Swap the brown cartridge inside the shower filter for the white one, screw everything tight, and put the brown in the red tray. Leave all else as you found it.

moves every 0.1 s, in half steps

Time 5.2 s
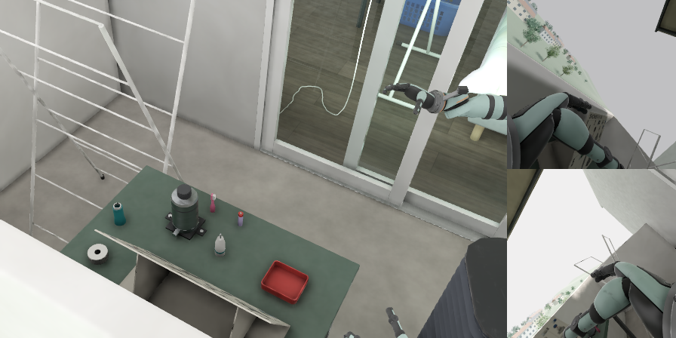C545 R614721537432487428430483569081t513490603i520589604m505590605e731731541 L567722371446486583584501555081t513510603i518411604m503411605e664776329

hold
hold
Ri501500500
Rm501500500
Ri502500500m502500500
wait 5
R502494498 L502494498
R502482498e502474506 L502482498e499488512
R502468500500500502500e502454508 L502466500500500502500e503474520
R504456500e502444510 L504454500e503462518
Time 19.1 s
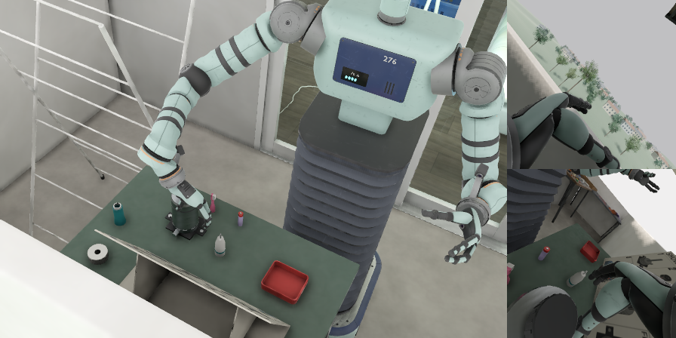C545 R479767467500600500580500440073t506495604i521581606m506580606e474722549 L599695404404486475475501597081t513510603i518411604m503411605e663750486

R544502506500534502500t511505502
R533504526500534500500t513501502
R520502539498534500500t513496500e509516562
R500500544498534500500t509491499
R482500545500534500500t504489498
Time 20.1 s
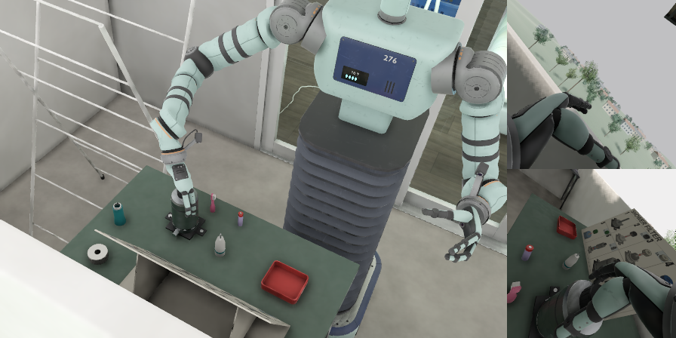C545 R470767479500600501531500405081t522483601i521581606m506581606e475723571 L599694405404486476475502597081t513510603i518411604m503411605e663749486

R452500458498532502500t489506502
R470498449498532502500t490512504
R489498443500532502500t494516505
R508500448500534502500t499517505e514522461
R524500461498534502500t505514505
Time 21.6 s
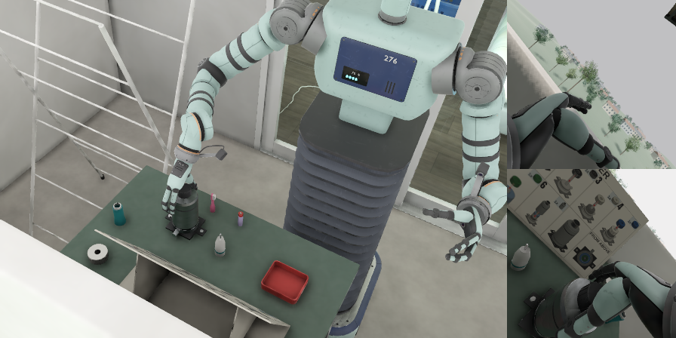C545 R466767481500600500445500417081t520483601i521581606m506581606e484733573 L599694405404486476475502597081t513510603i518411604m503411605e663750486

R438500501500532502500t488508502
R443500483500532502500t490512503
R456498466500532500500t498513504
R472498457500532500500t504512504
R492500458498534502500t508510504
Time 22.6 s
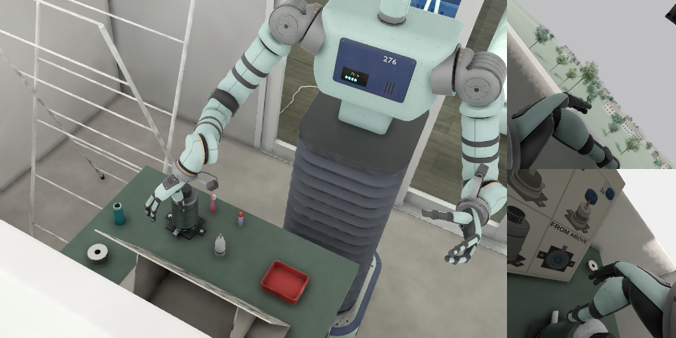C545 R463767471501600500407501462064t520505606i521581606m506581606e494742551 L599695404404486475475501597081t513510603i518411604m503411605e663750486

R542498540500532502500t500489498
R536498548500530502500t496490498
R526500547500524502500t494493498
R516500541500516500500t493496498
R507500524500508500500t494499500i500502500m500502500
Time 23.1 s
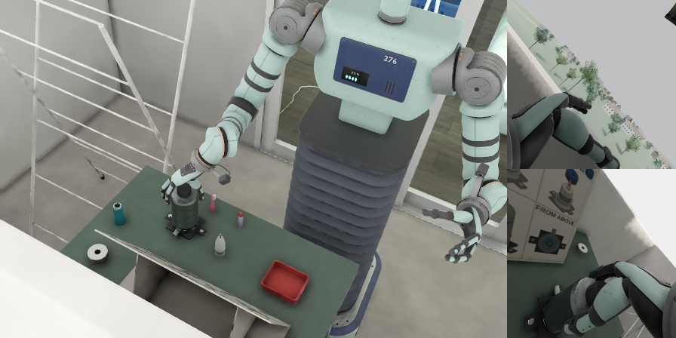C545 R471766482500600499401500483075t516493604i521581606m506581606e507749554 L599694405404486476475501597081t513510603i518411604m503411605e663750486

Rt496500501i500503500m500504500
Rt498502501i499503500
Rt499502501i499501500
Rt500503500i499497500m500498499
Rt500505500i500496500m500496500
Ri500496500m500496500
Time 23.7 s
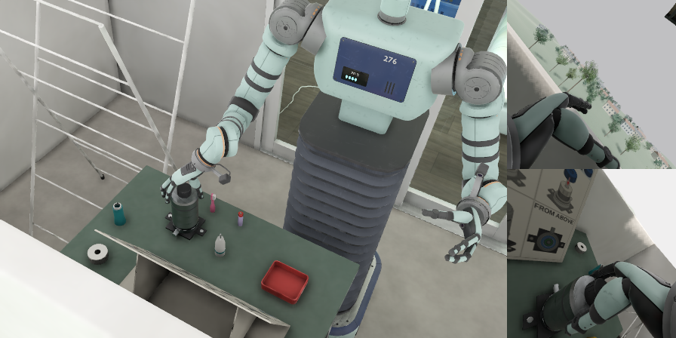C545 R471766482500600500401500483073t513497605i520582606m506582605e508750555 L599694404404486476475501597081t513510603i518411604m503411605e663750486

Rt500504500i500496500m500495500
R500500502500498500500t499498500i500496500m500495500e492496504
Ri500496500m500495500
R500500500500496500500t500501500i500501500m500500499
R502500500500492500500t500510501i500498500m500497500
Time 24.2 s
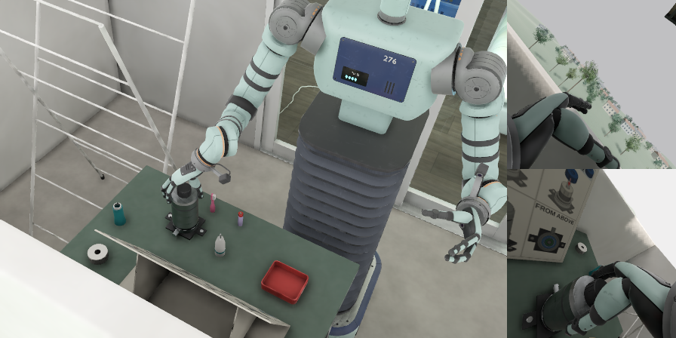C545 R470766482500600500402500482069t513496605i520578606m505578605e507749556 L599694404404486476475501597081t513510603i518411604m503411605e663750486

R502500502500486500500t500518501i499494501m500494500
R500500502500466500500t500521500i499491500m500490499
R500500502500444500500m500489499
R500500502500426498500i500491500e421448572
R498500502500414498500
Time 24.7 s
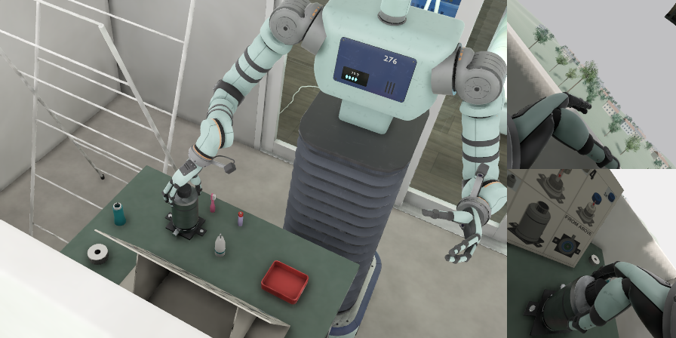C545 R471766482499600500417500444064t513500605i520577605m505577605e494742567 L599694404404486476475501597081t513510603i518411604m503411605e663749486

R498500502500410498500
R498500502500410498500
R500500502498410498500
R500500502498410498500
R498500502500410498500e458448496
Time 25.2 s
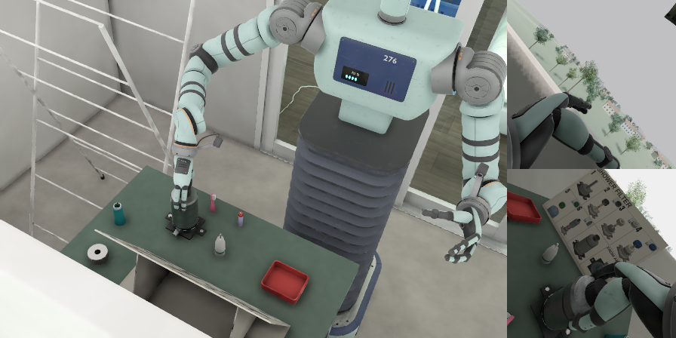C545 R471766482499600500489500401064t513500605i520577605m505577605e477723578 L599694405404486476475501597081t513510603i518411604m503411605e663749487

R498498500500410498500
R498498500500410498500e478478463
R498498500500410498500
R500496500500410498500
R500496500500410500500
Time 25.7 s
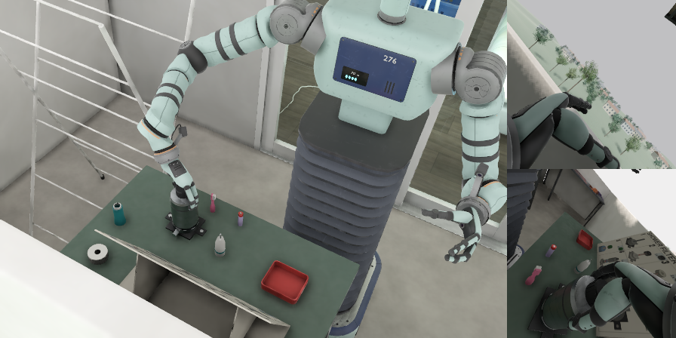C545 R471766482500600500568500427064t513500605i520577605m505577605e471717567 L599694404404486476475501597081t513510603i518411604m503411605e663749486

R500496500500414500500
R500496500502422500500
R500496500502452500500
hold
hold
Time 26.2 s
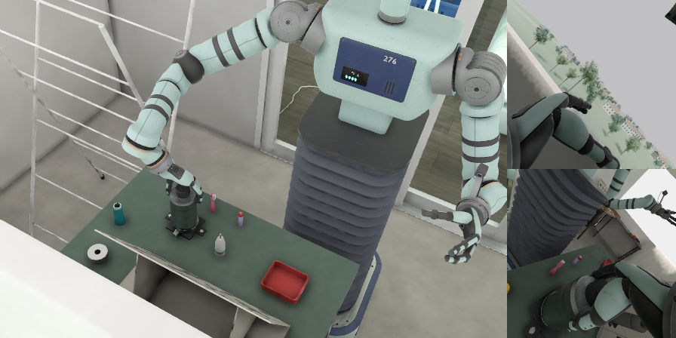C545 R470765482500600500596500473064t513500605i520577605m505577605e469715554 L599695404404486476475501597081t513510603i518411604m503411605e663749486

R502500502500500500500
hold
R502486500500504500500t499517500
R502460500500508500500i499493500m500491499
R502434502500514500500t499516500
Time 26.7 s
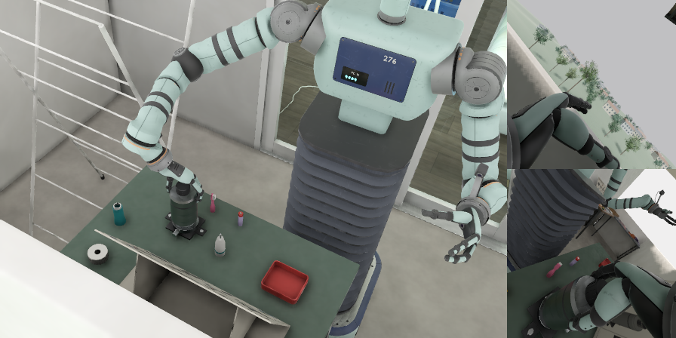C545 R471761482500600500595500470064t512500605i520577605m505577605e468713555 L599695404404486476475501597081t513510603i518411604m503411605e663749486

R502414502500520500500
R506404500500524500500t500515501
R510404498500524500500
R533432489500524500500i499494501m500492500e491476516
R565476479500526498500
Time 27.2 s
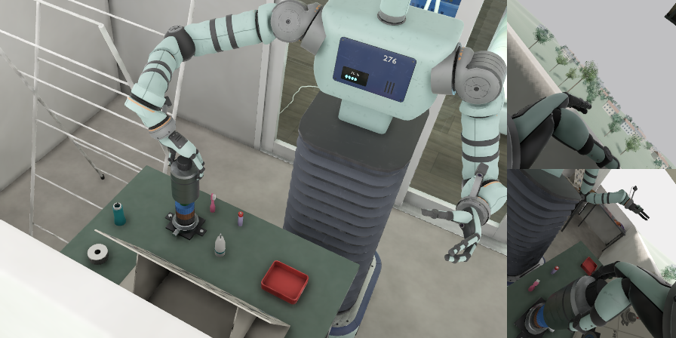C545 R474738481499600500587501450065t512500605i520577605m505577605e463702561 L599694405404486476475501597081t513510603i518411604m503411605e663750486

R585506472500526498500
R591518470498524500500t500514500
R593524470498522500500
R593524470498522498500
R593524470498522498500
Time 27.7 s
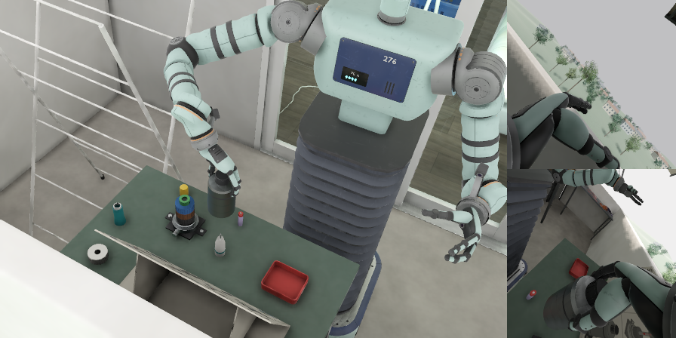C545 R499742473499600500572501431065t512500605i520577606m505578605e466708557 L599694404404486476475501597081t513510603i518411604m503411605e663750486

R593524470498522500500e524542461
R585534474498524500500e530550465
R569554479498526500500e535556478
R545574488500526500500e540562496
R520586495500522500500
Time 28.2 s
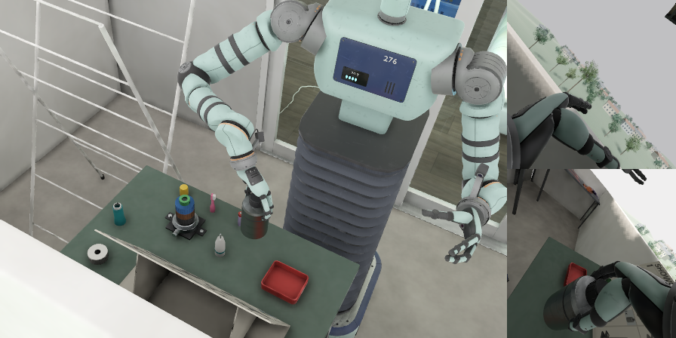C545 R518755466500600501554501416065t512500605i520577606m505578605e474722550 L599695404404486476475501597081t513510603i518411604m503411605e663750486

R504584500498518500500
R500570502498516500500
R500552504500512502500
R502536502500508502500t501514500m500491499
R502520502
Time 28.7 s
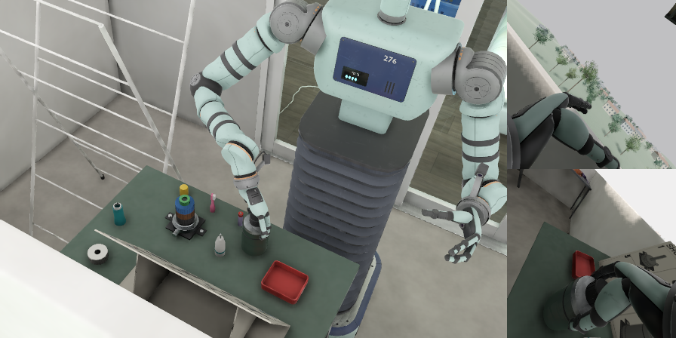C545 R519772466500600500542500409065t512500605i520577606m505578605e481731554 L599694404404486476475501597081t513510603i518411604m503411605e663749486

R500508502
hold
R500502500
R500502500500502500500
hold
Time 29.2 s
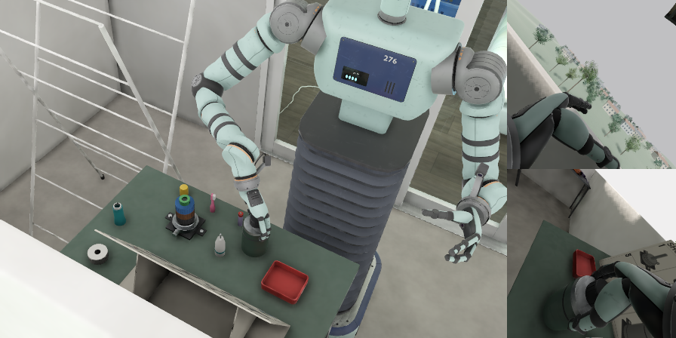C545 R519773466500600500542500409065t513500604i520577606m505577605e482732554 L599694404404486476475501597081t513510603i518411604m503411605e663749486

hold
Rt500507501i500497500m500496500
Rt499500500i500499500m500499500
R500500502t500499500i500501500m500501500
R500494502t500499500i500502500m500502500
R500478500t500499500i500503500m500502500
R502462500t500498500i500503500m500503500
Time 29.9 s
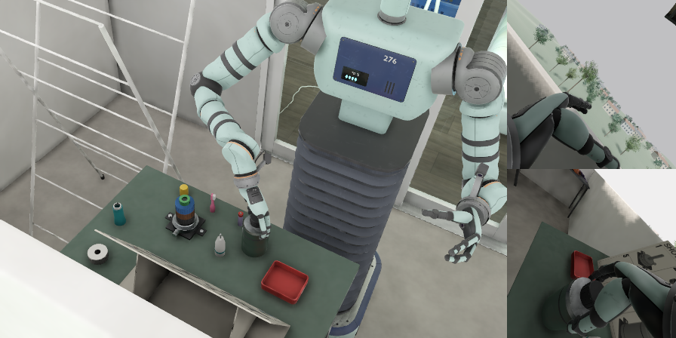C545 R519769466500600500541500409070t512497604i520580606m505580605e481731554 L599694404404486476475501597081t513510603i518411604m503411605e663749486

R502452502t500493499i500507500m500508500
R500446500t500494500i500507500
R500450500
R500460502
R502480502m500501500
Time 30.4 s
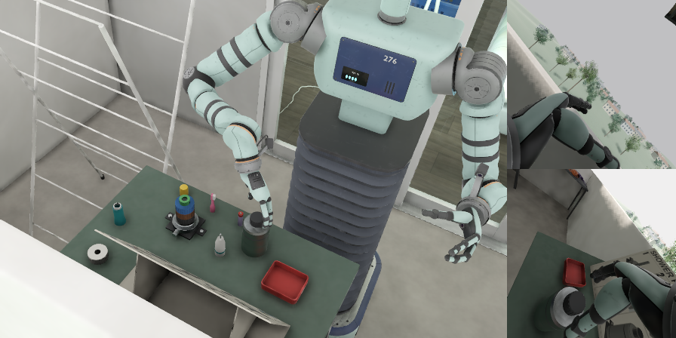C545 R519757466500600500541500409081t512491604i520587605m505587605e476725551 L599694404404486476475501597081t513510603i518411604m503411605e663749486

R500494500
hold
hold
R486502507500514500500t500506501i500496500m500497500e503508514
R471500511500530500500t500511501i500490500m500492500
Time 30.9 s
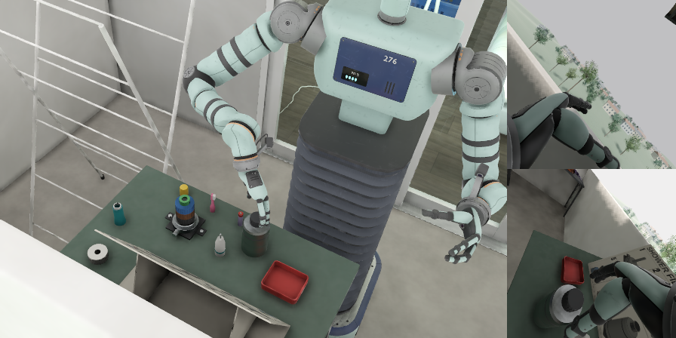C545 R517756467500600500534500406079t512494604i520584605m505586605e476725552 L599695404404486476475501597081t513510603i518411604m503411605e663750486

R467498513500534500500t500514501i500487500m500488500
R467500513500534500500t500511500i500488500m500488500
R467500513498536500500t500510500i500494500m500488500
R467500513500536502500t500503500i500494500m500495500
R467500513500534502500t500505500m500495500
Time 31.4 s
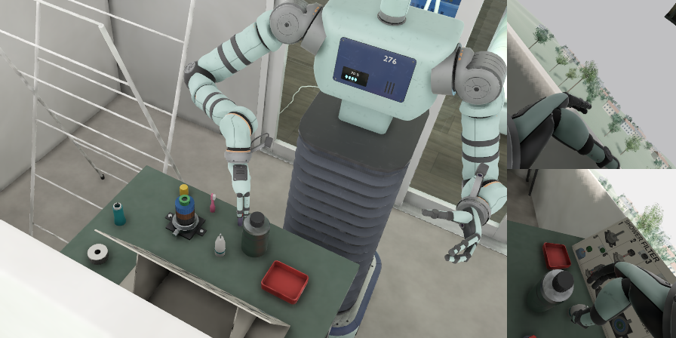C545 R507756470500600500501500400049t513508605i520570605m505571605e476726558 L599694404404486476475501597081t513510603i518411604m503411605e663750486

R467500513500534500500t500502500i500498500m500499500
R467500513500534500500t501508499i499497500m500497499
R467498513500534502500t500501500i500499500m500498500
R467500513500534502500t500504500i500497500m500496500
R467500513500534500500t500498500i500501500m500499500
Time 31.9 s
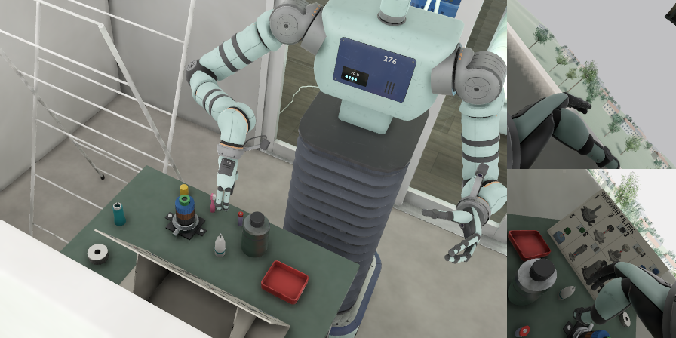C545 R498756473500600500468500405041t513513605i520566605m505566605e477728563 L599694404404486476475501597081t513510603i518411604m503411605e663750486

R467500513500536500500i500501500
R467500513500536502500m500501500
R467500513500534502500t500499500
R467500513500534500500
R467500511500534500500
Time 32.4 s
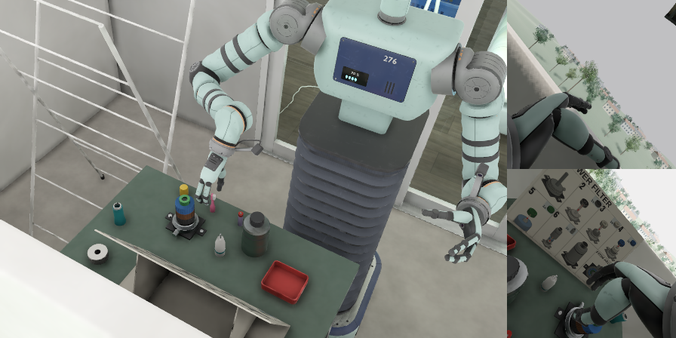C545 R488755476500600499438500421043t513511604i520568605m505567605e479730564 L599694404404486476475501597081t513510603i518411604m503411605e663750486

R467500511502534500500
R467500513502534502500
R467498513500534502500
R467500513500536500500
R467500513500536500500
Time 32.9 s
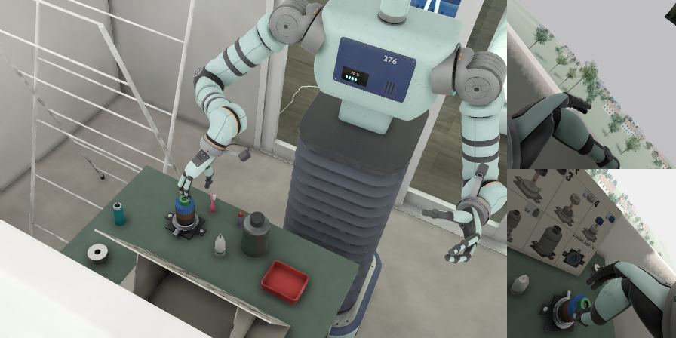C545 R479755480501600500416500446044t513511605i520568605m505567605e482733563 L599694404404486476475501597081t513510603i518411604m503411605e663750486

R467500513500534502500
R467500513500534502500
R473504511500534502500
R480512507502534500500
R486520503502534500500
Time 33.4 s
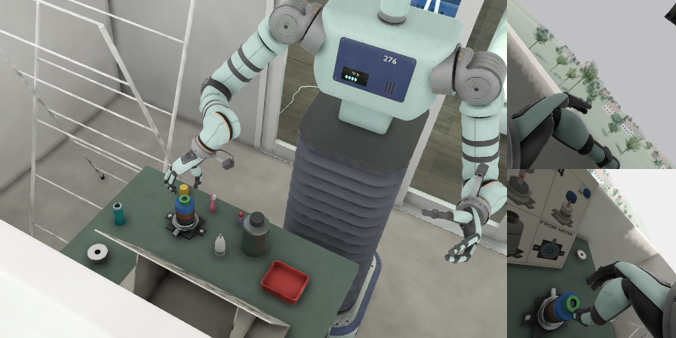C545 R471757482501600500403501477044t513511605i520568605m505567605e488738558 L599694404404486476475501597081t513510603i518411604m503411605e663750486

R494528502500534502500
R498532502500536502500
R500532502500532502500e533520479
R502522502500518502500e517508489
R502508502500506500500e506502496
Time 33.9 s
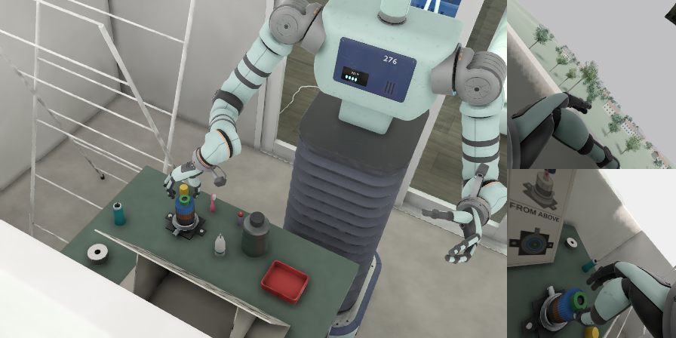C545 R471764482500600500400500502044t513511605i520568605m505567605e496744553 L599694404404486476475501597081t513510603i518411604m503411605e663750486

Re500500498
hold
Rt500503500i500497500m500497500
R500506500t500505500i500495500m500495500
R500514502t500505500
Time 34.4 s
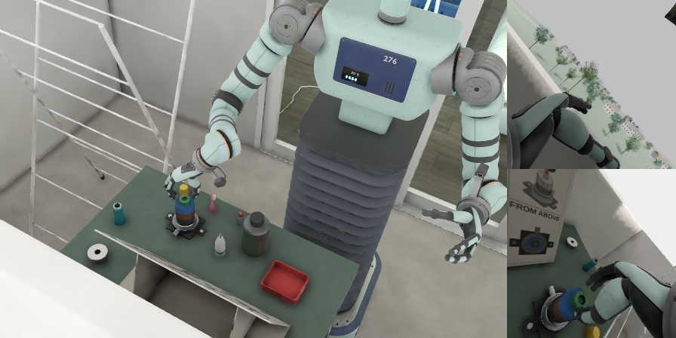C545 R471765482500600500400500502037t513514605i520564605m505564605e496744553 L599694404404486476475501597081t513510603i518411604m503411605e663750486

R500520502t500505500i500495500m500495500
R500520502t500504500i500495500m500495500
R500516502t500504500i500495500m500495500
R500512502t500504500i500495500m500495500
Rt500504500i500495500m500495500
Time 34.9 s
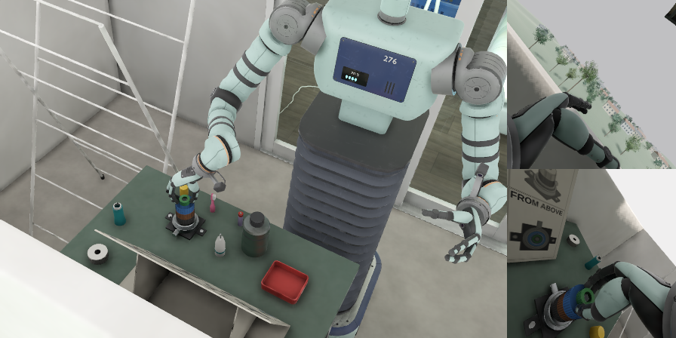C545 R470769483500600500400500502025t513519605i520557605m505557605e495743555 L599694404404486476475501597081t513510603i518411604m503411605e663750486

Rt500499500i500495500m500495500
Ri500495500m500500499
R502502500t500503500i500499500m500499500
R502502500500496500500t501515497i499496499m500495498
R502500502500490500500t502524492i498490496m499489496
R502500502500480500500t501522493
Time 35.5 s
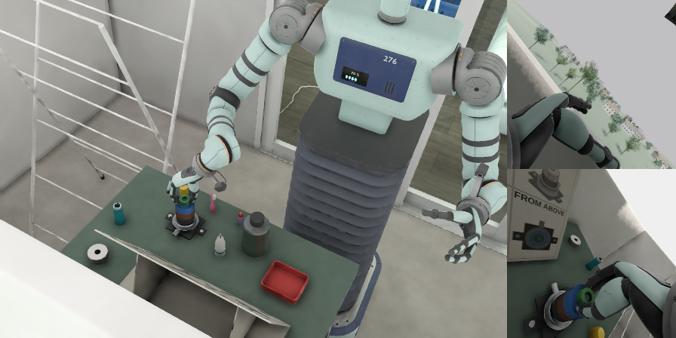C545 R471769483500600500400500499021t514521605i520555605m505555605e494742556 L599695404404486476475501597081t513510603i518411604m503411605e663750486

R500500502500470500500i499488496m499488495e457470528
R500500502500454500500t500523492i498487496m500487495
R500500502500438500500t500526490i498486495m500486494
R500500502500418498500t499529489i498485495m500485494
R500500502500402498500m500486494
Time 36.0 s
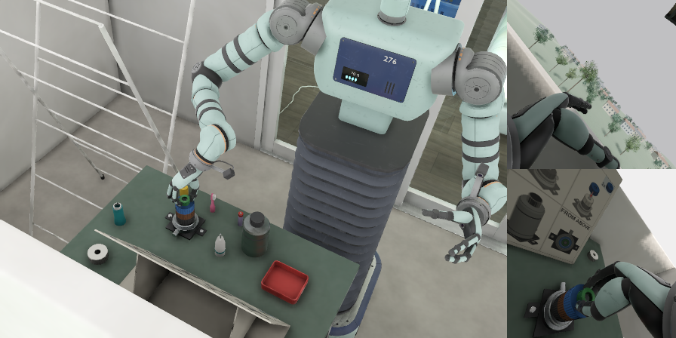C545 R471769482500600501414500450019t516522604i520553605m504554605e479729568 L599694404404486476475501597081t513510603i518411604m503411605e663750486

R500500502498396498500i498486495
R500502504498396498500t498529488
R500502504500396498500
R500502504500396498500
R496502504498402498500t501528489m500484493e467422474
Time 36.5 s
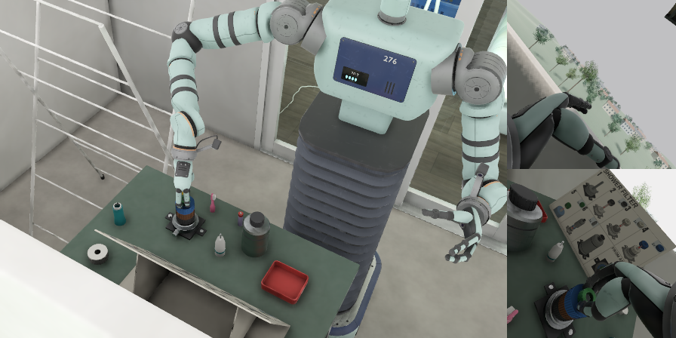C545 R472769483500600501495501400018t513523604i521552605m505555605e466704575 L599694404404486476475501597081t513510603i518411604m503411605e663750486

R492502502498410500500
R492500500500408500500
R494500500500400498500
R496500500498396498500
R496500498498396500500
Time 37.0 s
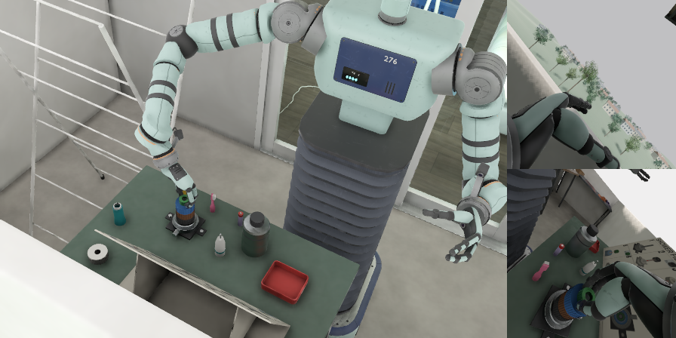C545 R471769483500600500577500436018t514523604i522553605m505555605e464704563 L599694405404486476475501597081t513510603i518411604m503411605e663750486

R496500498500396500500
R498500498502396500500
R498500498502402500500
R498500498500414502500
R498500498500442502500
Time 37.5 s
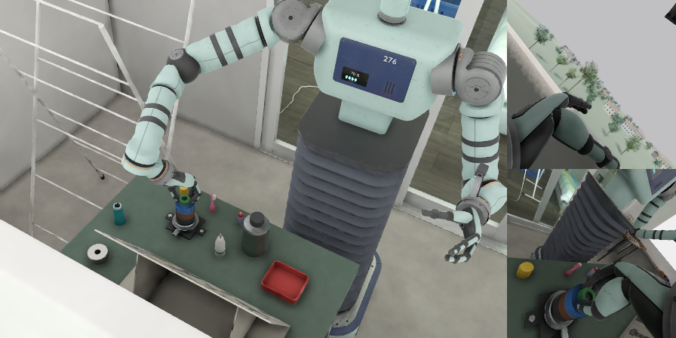C545 R471769483500600499597500523018t514523604i522553605m505556606e467707542 L599694404404486476475501597081t513510603i518411604m503411605e663750486

hold
R500500498500494500500
Rt499527489i496486495m499482492
R500502500500500500500
hold
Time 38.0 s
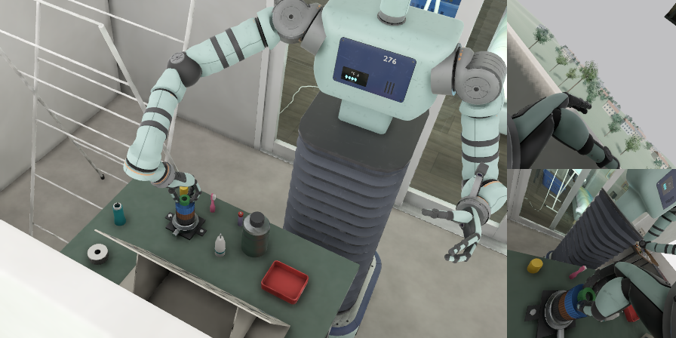C545 R471769483500600500594500533018t513523604i521553605m504555606e468707539 L599694405404486476475501597081t513510603i518411604m503411605e663750486

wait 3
R500500496t500514496i498493498m501490496
R500500494500502502500t501500500i500499500m500499500
R500500494500510502500t500499500i500501500m500501500
R500500496500520500500t499498500i500501500m499501500
R500502498500540500500t499498500i499501500m500501500
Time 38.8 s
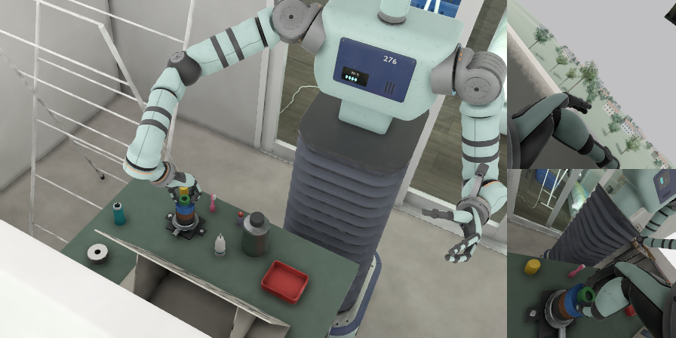C545 R470769483500600500597500526023t514522605i521556606m503558606e467707540 L599694405404486476475501597081t513510603i518411604m503411605e663750486

R502502498500564500500t499497500i499501500m500502500
R502500500498586500500t499492500i499507499m501508499
R500500502498600500500t499494500i499508499m501509499
R500500502498606500500m502508499
R500500502498606500500i500502500m501501500
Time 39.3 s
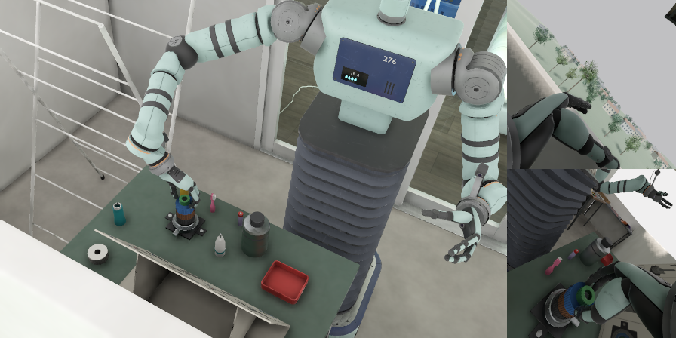C545 R470769483499600501585501447038t513515605i520564605m504566605e465706560 L599694404404486476475501597081t513510603i518411604m503411605e663750486

R500500502498606500500m501498500
R502500500498606500500
R504500500498598500500
R506502500496590500500e509508532
R506502498496590500500
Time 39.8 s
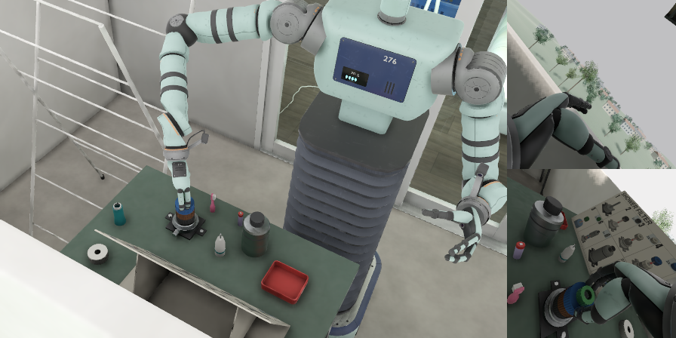C545 R471769483500600501506501400037t513514605i520564605m505564605e464700574 L599694404404486476475501597081t513510603i518411604m503411605e663750486

R502500500498600500500
R498500500498606502500
R498500498498608502500m500500501
R500500498500608502500
R500500500500606504500e563602435
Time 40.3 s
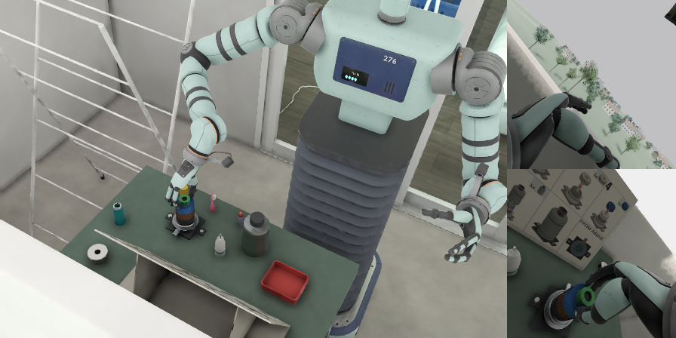C545 R470769483502600500420501440038t512514605i520564605m506564605e474722570 L599694405404486476475501597081t513510603i518411604m503411605e663750486

R502500500500600504500
R502498498502590502500
R502500500504560502500
R504502500502526504500
hold
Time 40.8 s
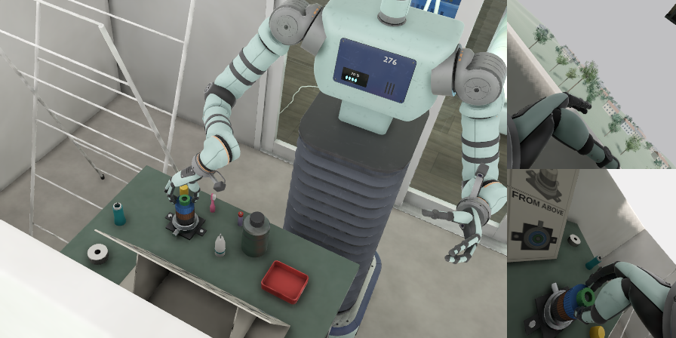C545 R471769482500600499400500502037t512514605i520564605m506564606e491741556 L599695404404486476475501597081t513510603i518411604m503411605e663750486

R500500502
hold
hold
Rt500504500i500497500m500496500
Rt500505500i500495500m500494500
R502500500500498500500t500505500i500495500m500494500
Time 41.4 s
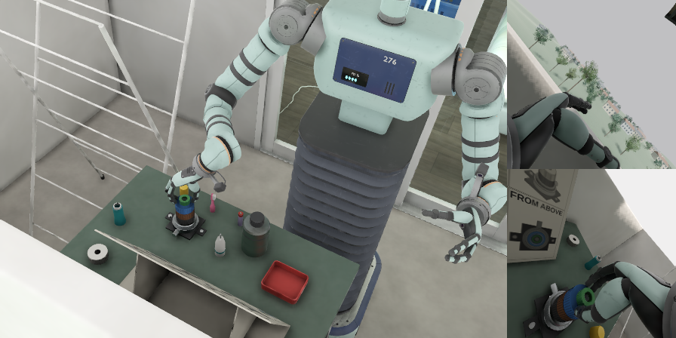C545 R470769483500600500400500502032t513517605i520562605m506561606e491741555 L599694404404486476475501597081t513510603i518411604m503411605e663750486

Rt500505500i500495500m500494500
R500500502500498500500t500504500i500495500m500494500
R500500502500496500500t500504500i500495500m500494499
R500500502500492500500t500500499i500495500m500499499
R502500502500486500500i500495500m500500499e477482513
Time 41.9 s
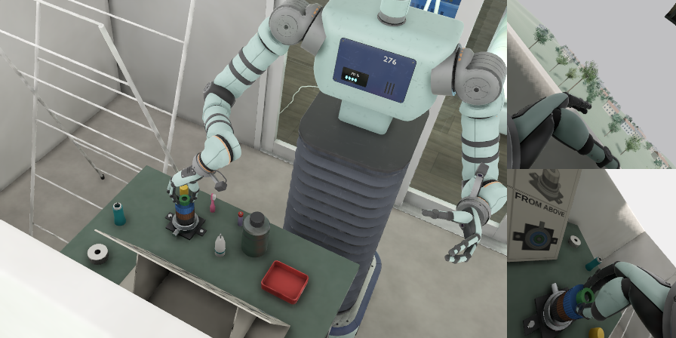C545 R471769483499600500400499498023t513520605i520555605m506556606e490740556 L599694404404486476475501597081t513510603i518411604m503411605e663750486

R502500500500466500500t500505499i499499500m500497499
R500500500500442498500t500511498i499497499m500493498
R500500502500420498500t501515497i499494498m499491497
R500500502500402498500t500516496
R500500504500394498500t500517496i499493498m499492497
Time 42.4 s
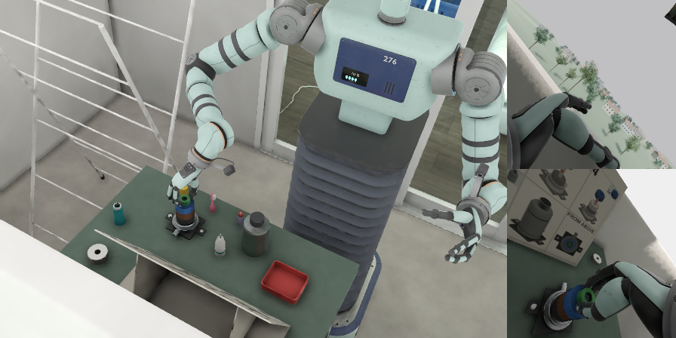C545 R471769482500600501419500441021t514521604i520554605m505555605e475723569 L599694404404486476475501597081t513510603i518411604m503411605e663750486

R500500504498392498500t500517495m500491497
R500502504500390498500t499517495i498492497
R500502504500392498500e460400498
R498500502498402498500
R494500502498414498500
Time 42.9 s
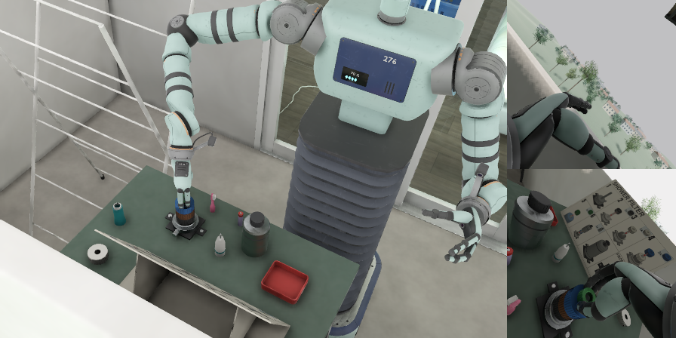C545 R471769483499600501508501400020t514522604i520554605m505555606e464698573 L599694404404486476475501597081t513510603i518411604m503411605e663750486

R494500502500412500500
R496500500500402498500
R496500500500394496500t497515495
R498500500498392498500
R498500498498392500500
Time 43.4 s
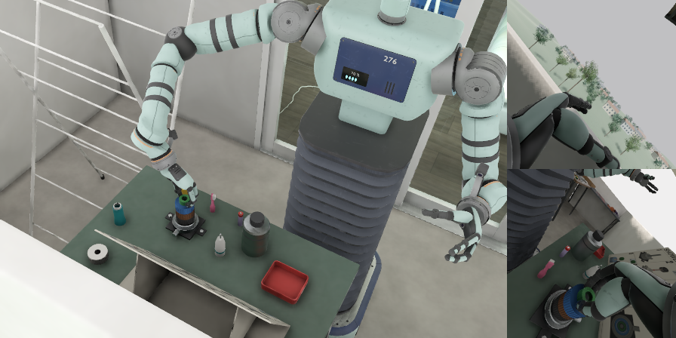C545 R471769483500600500585500447020t515523604i520555605m505556606e464703560 L599694405404486476475501597081t513510603i518411604m503411605e663750486

R498500498500392500500
R498500498502398500500t496514496m500489496
R500500498502408502500
R500498498502434502500
R500500498502470500500
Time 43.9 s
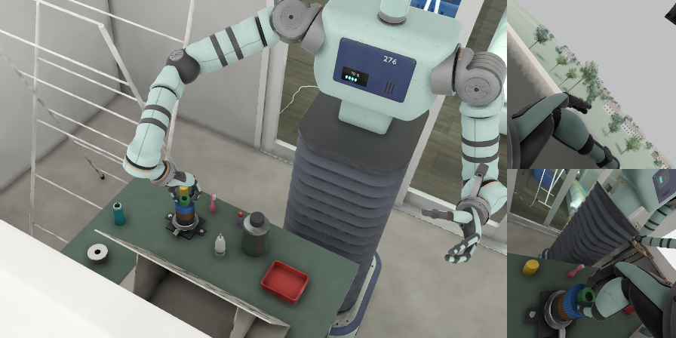C545 R471768483500600499595500530020t513522604i520555605m505556606e467706540 L599694404404486476475501597081t513510603i518411604m503411605e663750486

hold
hold
R500500496
hold
hold
R500500500
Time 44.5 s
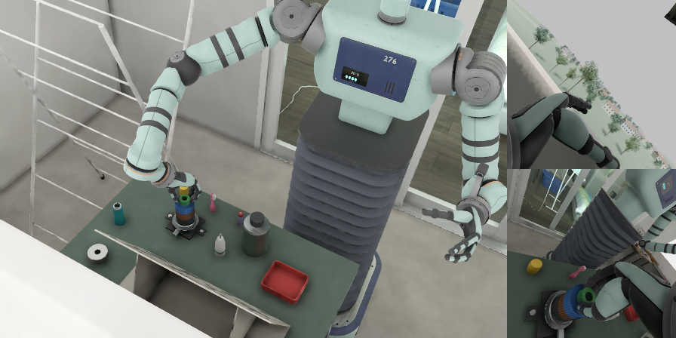C545 R471768483500600500594500533020t513522604i520555605m506556606e467706539 L599694405404486476475501597081t513510603i518411604m503411605e663750486

hold
hold
hold
R500500500
hold
